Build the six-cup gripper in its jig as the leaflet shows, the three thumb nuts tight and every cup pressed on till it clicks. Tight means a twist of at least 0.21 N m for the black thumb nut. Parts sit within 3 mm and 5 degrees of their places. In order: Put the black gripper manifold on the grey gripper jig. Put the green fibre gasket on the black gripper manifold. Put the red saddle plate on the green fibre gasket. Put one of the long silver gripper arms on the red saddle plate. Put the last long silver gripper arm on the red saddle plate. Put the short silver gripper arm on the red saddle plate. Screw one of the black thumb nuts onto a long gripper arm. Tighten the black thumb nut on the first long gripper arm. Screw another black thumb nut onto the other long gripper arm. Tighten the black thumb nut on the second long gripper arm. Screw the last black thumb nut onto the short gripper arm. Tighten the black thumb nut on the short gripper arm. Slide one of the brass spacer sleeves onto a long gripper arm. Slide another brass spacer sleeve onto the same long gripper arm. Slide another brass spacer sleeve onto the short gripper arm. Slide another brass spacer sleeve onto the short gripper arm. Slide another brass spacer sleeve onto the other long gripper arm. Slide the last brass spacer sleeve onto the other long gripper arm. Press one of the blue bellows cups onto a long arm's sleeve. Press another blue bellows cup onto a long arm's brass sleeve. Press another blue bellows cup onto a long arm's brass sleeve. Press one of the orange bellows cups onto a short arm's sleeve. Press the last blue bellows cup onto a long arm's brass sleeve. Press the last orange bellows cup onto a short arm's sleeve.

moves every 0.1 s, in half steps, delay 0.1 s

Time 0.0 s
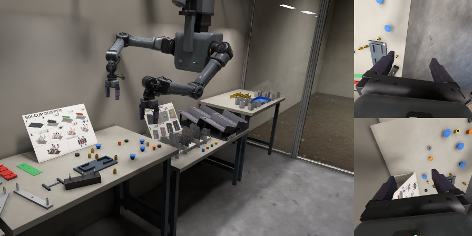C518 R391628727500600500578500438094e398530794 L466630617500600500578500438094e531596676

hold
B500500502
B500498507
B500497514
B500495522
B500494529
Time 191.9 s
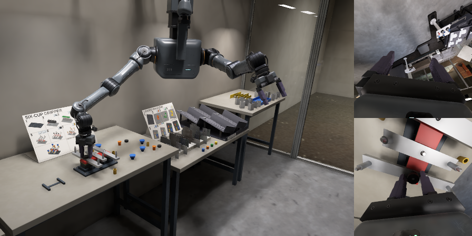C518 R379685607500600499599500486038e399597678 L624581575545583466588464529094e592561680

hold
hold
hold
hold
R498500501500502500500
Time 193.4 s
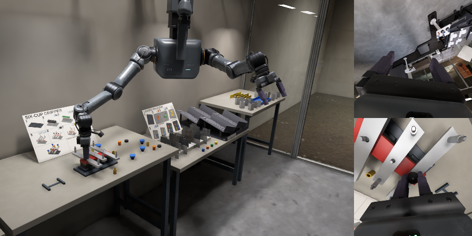C518 R380685607500600500516500401027e404605682 L624581575545583466588464529094e592561680

R500500500500564500500
R500500500500528500500
hold
hold
R500500500500504500513
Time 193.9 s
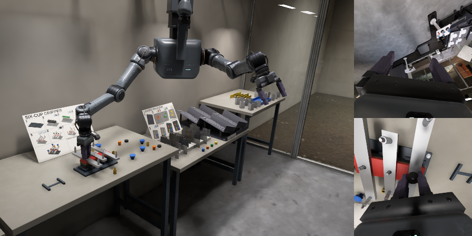C518 R380685607500600500472500404027e407608684 L624581575545583466588464529094e592561680

hold
hold
hold
hold
hold
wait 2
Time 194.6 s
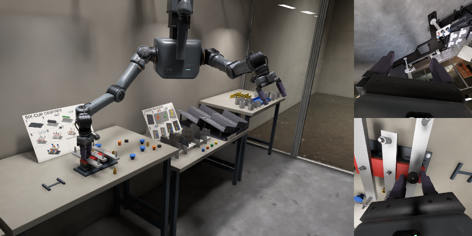C518 R380685607500600500470500405040e407609684 L624581575545583466588464529094e592561680

hold
Re513510504
R499500498e527522509
Re530526512
Re530526510
Re527522509
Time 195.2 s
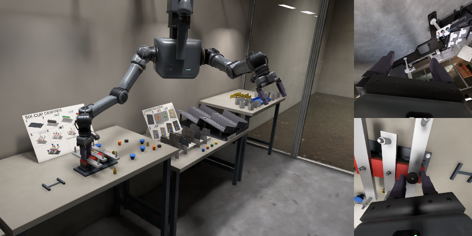C518 R380685606500600500470500405040e411612685 L624581575545583466588464529094e593561680

Re526518507
Re525514505
Re521510503
Re519508502
hold
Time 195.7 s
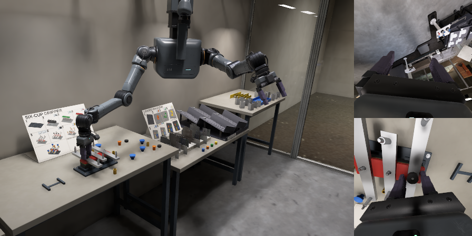C518 R379685607500600500470500405040e419617687 L624581575545583466588464529094e592561680

Re516504496
R500500500
R505486502500500500503e514502497
R503454505e512508505
R516434514500504500500
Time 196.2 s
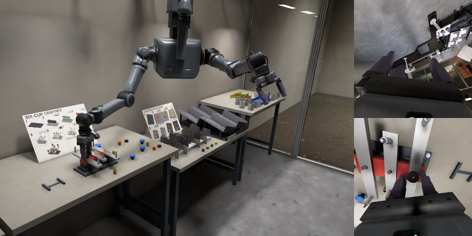C518 R380683607501600499470500405040e422618686 L624581575545583466588464529094e593561680

R535432534500510500500
R554446551502514499500
R568470560502518499500
R573490566503520501500
R575506570503518501500
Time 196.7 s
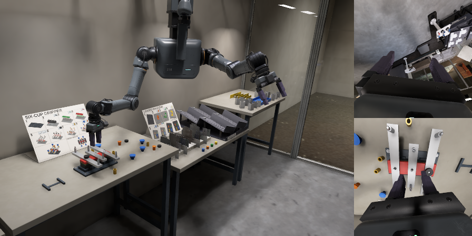C518 R393669619500600499459499409043e427626699 L624581575545583466588464529094e592561680

R574516568502518499500
R574522568502520499500
R574524568502520499500
R573524566502518499500
R573522566500518500500
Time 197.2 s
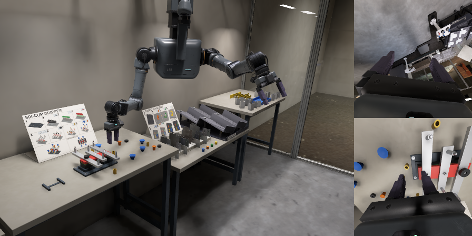C518 R415674639500600500442500419043e434634725 L624581575545583466588464529094e592561680

R573522566500520500500
R573524566501520497500
R572524564501518497500
R573524566500518500500
R571522567500518500500
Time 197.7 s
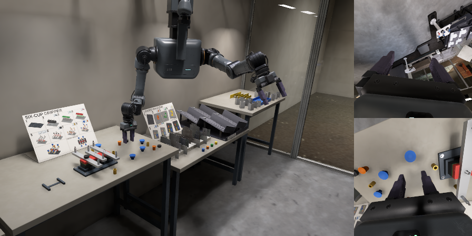C518 R434680656500600500429500430043e435634742 L624581575545583466588464529094e592561680

R571522565500518500500
R572522564500520500500
R573522566502520499500e480482546
R571524567502518499500e477482538
R572524564500518500500
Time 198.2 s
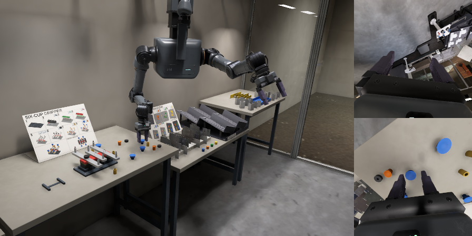C518 R454686675500600500417500444043e429630758 L624581575545583466588464529094e592561680

R572522564499518498500
R571522565499518498500
R571522563500518500500e466498477
R561524555502516499500e484506468
R546530539502512499500e516510487
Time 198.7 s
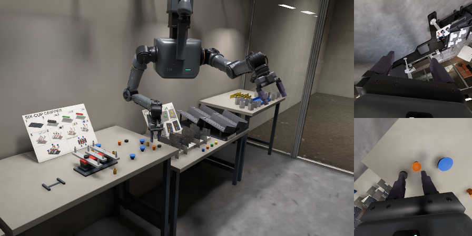C518 R473692693500600499409499459043e419627758 L624582575545583466588464529094e592561680

R532526529500508500500e527510505
R513512513e519504506
Re508502503
hold
hold
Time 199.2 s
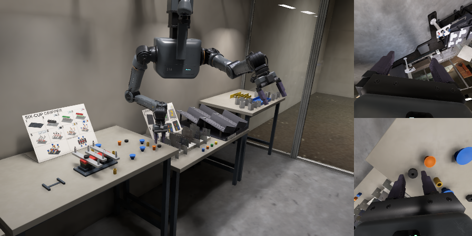C518 R479697697500600499407500464043e422628757 L624581575545583466588464529094e593561680

R501512502502500499500
R499524503
R500528504
R498528501
R497522499
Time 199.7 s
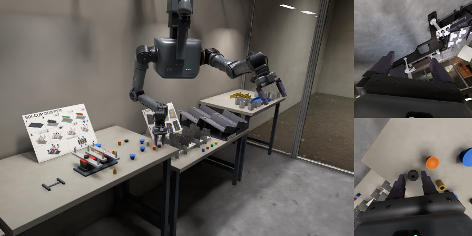C518 R479702698500600501407500464043e430628763 L624581575545583466588464529094e593561680

R500514500
R500506500
R500502500
hold
hold
R500500500500498500460
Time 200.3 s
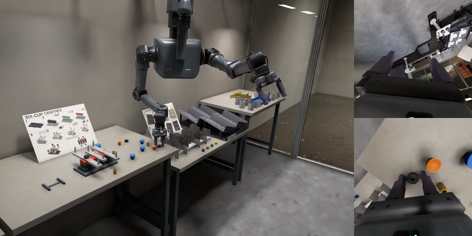C518 R479704698500600500407500464043e435627767 L624581575545583466588464529094e593561680

R500500500500498500460
R500500500500500500460
hold
R500500500500500500470
hold
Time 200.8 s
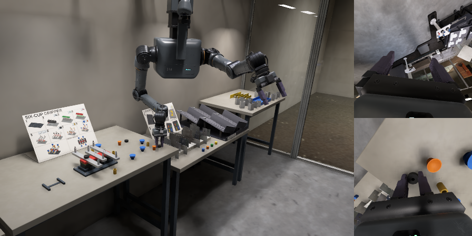C518 R479704698500600500407500463029e435627767 L624581575545583466588464529094e593561680

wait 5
R494466492500498500500e451506469
R484436486500494500500e407508435
R460430469500484500500
R446440455502474499500
R435456445502468499500
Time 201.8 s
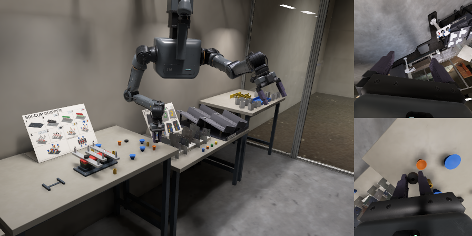C518 R471691691501600500412500452029e418627756 L624581575545583466588464529094e592561680

R427472438500466500500
R426482436500466500500
R426488436499464503500
R423488436499464503500
R423488436498464501500
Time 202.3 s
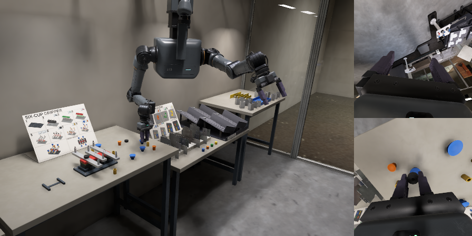C518 R450685674500600500433500426029e427630756 L624581575545583466588464529094e593561680

R424490437500464500500
R426490436500464500500
R423488436498464501500
R424488437498464501500
R426488436499464503500
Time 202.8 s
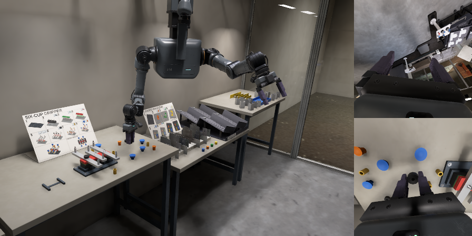C518 R431683658501600500459500409029e435633747 L624581575545583466588464529094e593561680

R426488436499466503500
R424488437500466500500
R424488437500464500500
R427490438498466501500
R431492443498468501500
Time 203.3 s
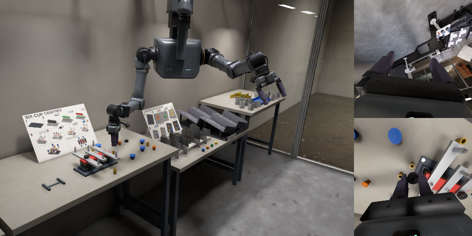C518 R411679640500600500492500400029e436634727 L624581575545583466588464529094e593561680

R445502453500474500500
R460512464501480502500
R479510481
R493504495498496501500
hold
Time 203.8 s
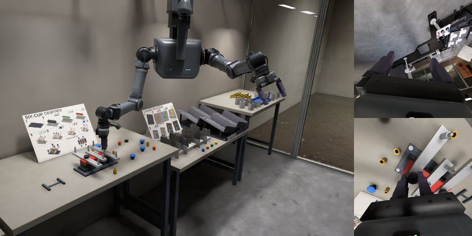C518 R399681631500600500511500401029e433632713 L624581575545583466588464529094e593561680

hold
R498502501
R498504501
hold
R499500498
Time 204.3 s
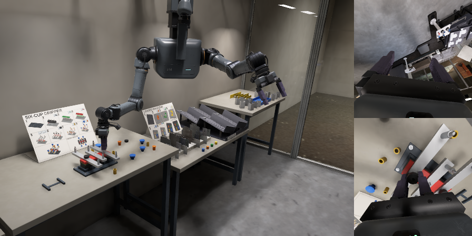C518 R399681631500600500511500401029e434632714 L624581575545583466588464529094e592561680

hold
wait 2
R500502500
hold
R501506502
R500510500
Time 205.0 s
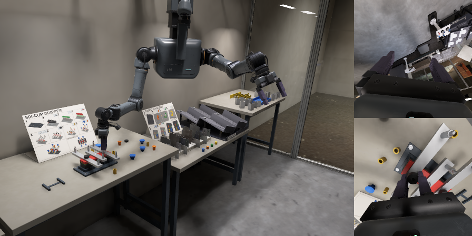C518 R399682631500600500511500401029e434632713 L624581575545583466588464529094e592561680

R500512500
R500510500
R498508501
hold
R498502501
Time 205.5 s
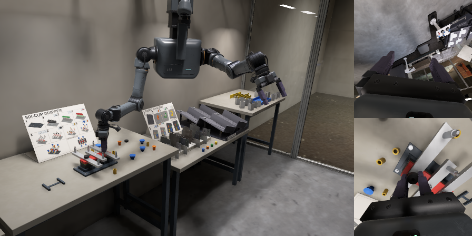C518 R399684631500600500511500401029e434632713 L624581575545583466588464529094e593561680

hold
hold
R498502501500526500500
R498502501498566501500
R498502501498592501500
R498502501500598500500
